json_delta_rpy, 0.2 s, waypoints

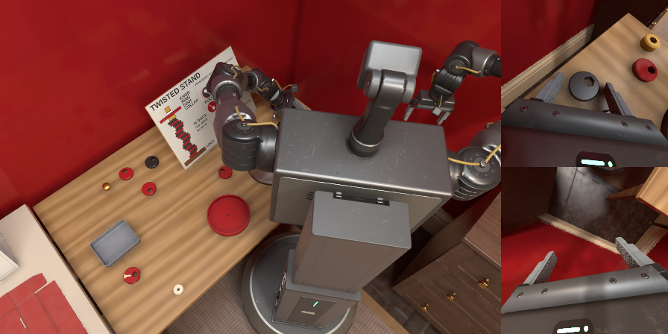R 505 -329 187, 0 0 -100, 0 100 0, 110. L 580 111 17, -6 -74 -67, -100 8 0, 76. Base. Camera -400 162 1210, 50 9 -86, 16 -99 -1

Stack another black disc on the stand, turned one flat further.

{"right": {"position": {"x": 0.1, "y": -0.1, "z": -0.1}}, "left": {"position": {"x": -0.1, "y": 0.2, "z": 0.2}, "grip": 0.15}}
